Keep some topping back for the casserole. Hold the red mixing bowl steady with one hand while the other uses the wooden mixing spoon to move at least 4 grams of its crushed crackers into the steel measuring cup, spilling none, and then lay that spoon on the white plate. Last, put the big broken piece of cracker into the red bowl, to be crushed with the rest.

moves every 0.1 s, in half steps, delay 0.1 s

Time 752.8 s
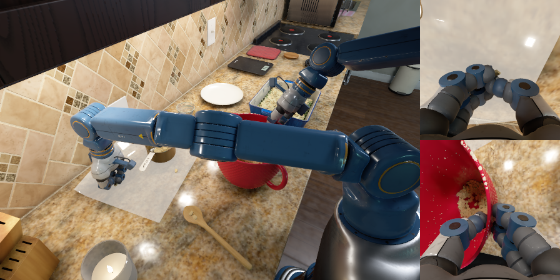C542 R543609396449586494555538574001t500487616i515510620m485511621e619536345 L423641368496600501477500403000t500505608i517497609m484495611e498578342

L500484500
L500488500
Rt500505497i499497498m501497498
L502500499
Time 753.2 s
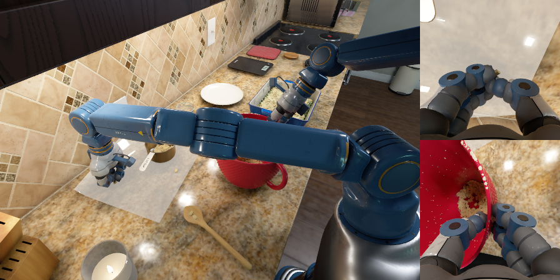C542 R543609396449586494555538574001t500487616i515510620m485511621e619536345 L423638368496600501477500403000t500505608i517497609m484495611e498576342

hold
hold
hold
hold
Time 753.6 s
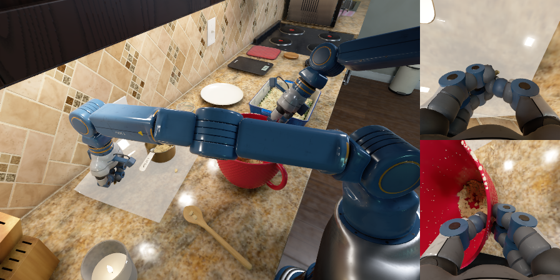C542 R543609396449586494555538574001t500487616i515511619m485511620e619536345 L423638368496600501477500403000t500505608i517497609m484495611e498576342

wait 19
Rt500505498m500496498
hold
hold
hold
hold
hold
hold
hold
L512496483499506498500
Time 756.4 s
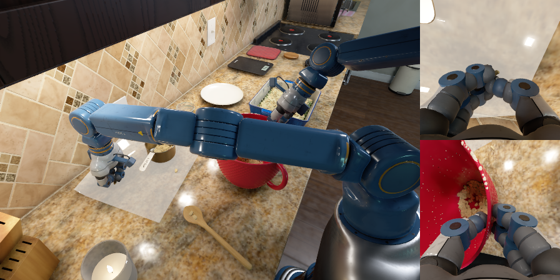C542 R543609396449586494555538574001t500487616i515511619m485512620e619536345 L423638368496600501477500403000t500505608i517497609m484495611e498576342

L529494462499514498500
L546488442500522497500
L558488432499528496500
L568488434499530496500
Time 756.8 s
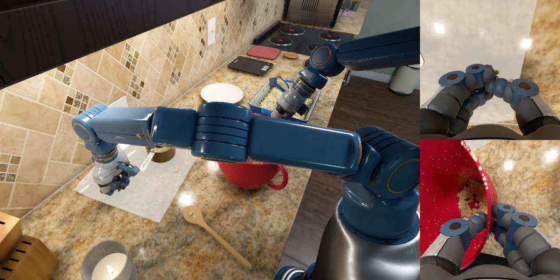C542 R543609396449586494555538574001t500487616i515511619m485512620e619536345 L430637358498600501465500406000t500505608i517497609m484495611e500566330

L574490442499530496500
L580494456500528497500
L583496470500524497500
L585498479499522498500e543440471
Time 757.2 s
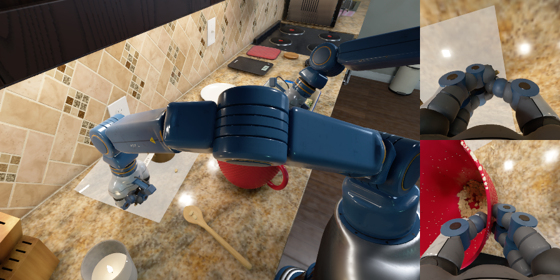C542 R543609396449586494555538574001t500487616i515511619m485512620e619536345 L447635347500600500446500416000t500505608i517497609m484495611e508550314

L585500485499520498500e544442481
L584500488502520499500
L583498486502520499500
L577500485499518498500
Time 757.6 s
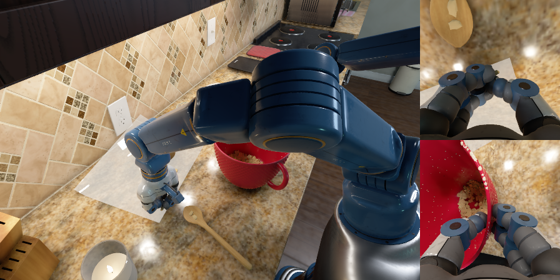C542 R543609396449586494555538574001t500487616i515511619m485512620e619536345 L465635343500600500433500425000t500505608i517497609m484495611e518538309

L570504489499516498500
L555508493502514499500
Ri500497499 L542508492502510499500
L535508493500508500500
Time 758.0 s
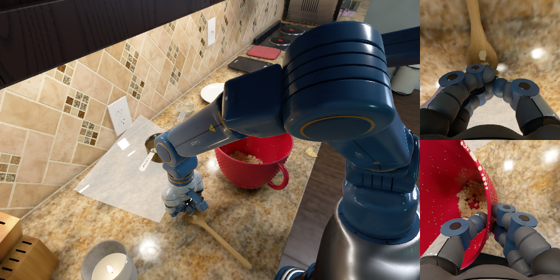C542 R543609396449586494555538574001t500487616i515511619m485512620e619536345 L479636341500600500425500434000t500505608i517497609m484495611e525531306

L529508495500508500500
L516506498
L504502499
hold
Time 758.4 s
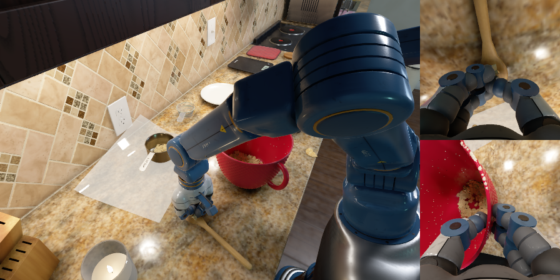C542 R543609396449586494555538574001t500487616i515511620m485512620e619536345 L484637340500600500422500437000t500505608i517497609m484495611e527529305

hold
hold
hold
hold
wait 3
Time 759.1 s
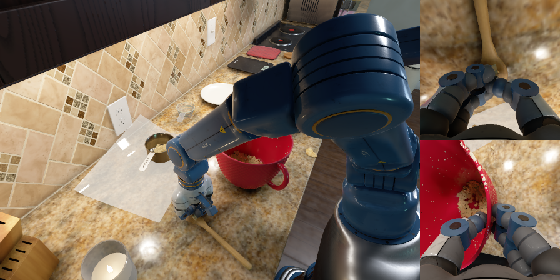C542 R543609396449586494555538574001t500487616i515511620m485512620e619536345 L484637340500600500422500437000t500505608i517497609m484495611e527529305

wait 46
Rt500506497i501498499m499496499
hold
hold
Lt500498498
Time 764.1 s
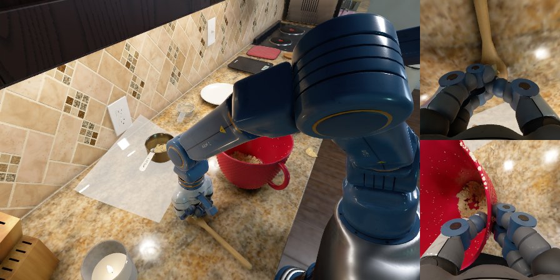C542 R543609396449586494555538574001t500487617i515511620m485511621e619536345 L484637340500600500422500437000t500505608i517497609m484495611e527529305

Lt500501499i498498500m501500498
Lt500509502i498491503m501493500
Lt500513501i498486501m501491498
Lt500512501m501489501
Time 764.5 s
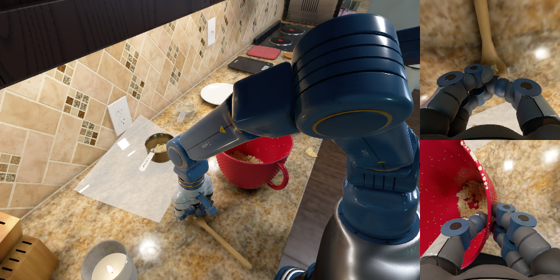C542 R543609396449586494555538574001t500487617i515511620m485511621e619536345 L484637340500600500422500437000t500509608i516493610m484492610e527529305

Lt500510499i500489500m500490500
Li500494500
Lt500503500
hold
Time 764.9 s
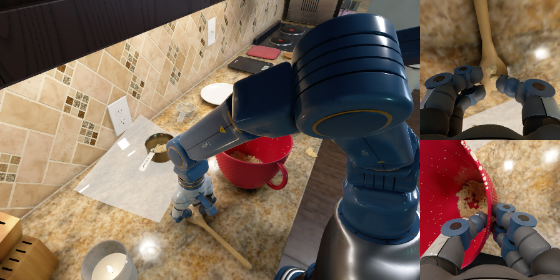C542 R543609396449586494555538574001t500487617i515511620m485511621e619536345 L484637340500600500422500437015t500520608i515482610m485482609e527529305

hold
L500498500
L498486507500504500500
L494472518500510500500
L485476537500520500500
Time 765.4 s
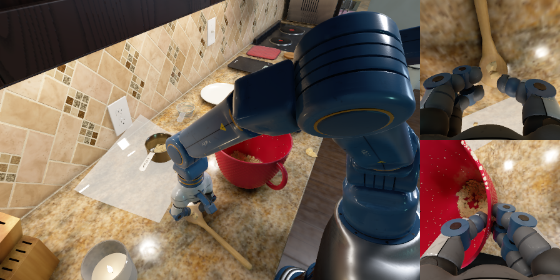C542 R543609396449586494555538574001t500487617i515511620m485511621e619536345 L484635341500600500421500439017t500521608i515481610m485481609e528528305

L476488557500532500500
L470496569500536500500
L470498572500538500500
L475500575500538500500
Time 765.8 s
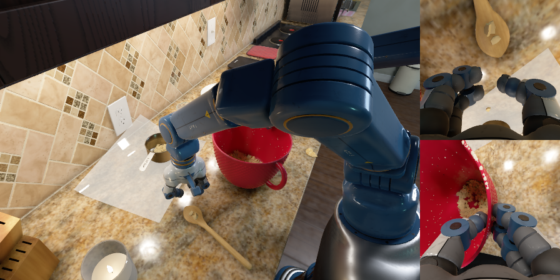C542 R543609396449586494555538574001t500487617i515511620m485511621e619536345 L479633354500600500409500459017t500521608i515481610m485481609e523531308

L478502583500536500500
Ri499497499m500497498 L482508588500532500500
L485514585500528500500
L486518569501520502500
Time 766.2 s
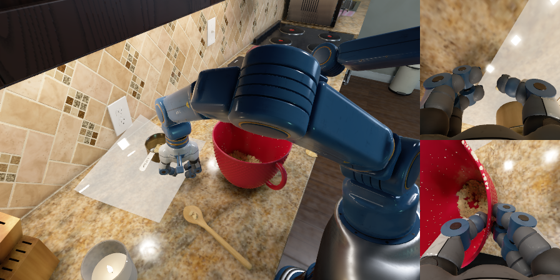C542 R543609396449586494555538574001t500487617i515511620m485511621e619536345 L474634372501600500401501484017t500520608i515481610m485481609e514539317

L484520545501510502500
L490512523
L496504508
hold
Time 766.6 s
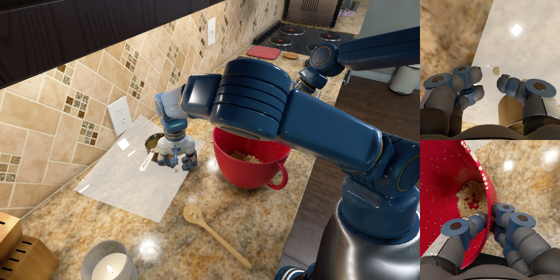C542 R543609396449586494555538574001t500487617i515511620m485511620e619536345 L471637381501600500400501491017t500520608i515481610m485481609e508546323

hold
L493504501500494500500
L487508500500488500500
L489514499500490500500
L494516499
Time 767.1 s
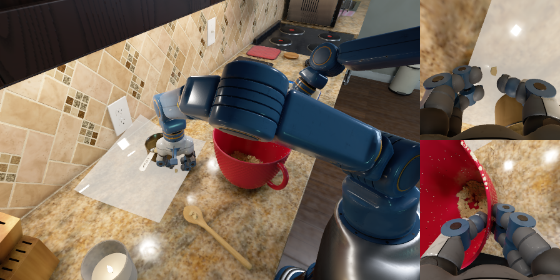C542 R543609396449586494555538574001t500487617i515511620m485512620e619536345 L470638381500600500401501487017t500520608i515481610m485481609e508547324

L498510501500498500500
hold
hold
Lt500497500i500503500m500503500
